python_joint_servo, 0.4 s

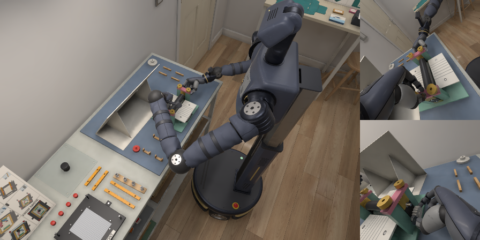R joints -25 36 -12 115 53 -16 41, 406 -162 63, 25 83 -50, 96 -29 0, 13, tips 20 29 123, 15 69 125, 6 45 63, -10 43 56, -22 42 51. L joints 56 35 -66 101 86 -68 -40, 461 42 151, 0 0 -100, 9 100 0, 0, tips 15 -38 124, 16 -56 125, 7 -44 74, -10 -40 66, -21 -39 59. Torso joints 827. Base. Camera 234 812 1194, 12 -56 -82, -97 -25 4
right.servo_j([-0.435, 0.623, -0.209, 2.012, 0.928, -0.283, 0.721])
right.gripper.move(0.013)
right.move_thumb(0.020, 0.029, 0.123)
right.move_index(0.015, 0.069, 0.125)
right.move_middle(0.006, 0.045, 0.063)
right.move_ring(-0.010, 0.043, 0.056)
right.move_little(-0.022, 0.042, 0.051)
left.servo_j([0.971, 0.606, -1.148, 1.757, 1.501, -1.189, -0.697])
left.gripper.move(0.000)
left.move_thumb(0.015, -0.038, 0.124)
left.move_index(0.016, -0.056, 0.125)
left.move_middle(0.007, -0.044, 0.074)
left.move_ring(-0.010, -0.040, 0.066)
left.move_little(-0.021, -0.039, 0.059)
torso.move(0.827)
base.move(0.000, 0.000, 0.000)

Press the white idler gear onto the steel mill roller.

right.servo_j([-0.428, 0.601, -0.211, 2.011, 0.908, -0.298, 0.722])
right.gripper.move(0.000)
right.move_thumb(0.020, 0.068, 0.104)
right.move_index(0.023, 0.026, 0.103)
right.move_little(-0.021, 0.042, 0.051)
left.servo_j([0.972, 0.606, -1.148, 1.756, 1.501, -1.190, -0.698])
left.gripper.move(0.001)
left.move_little(-0.021, -0.039, 0.060)
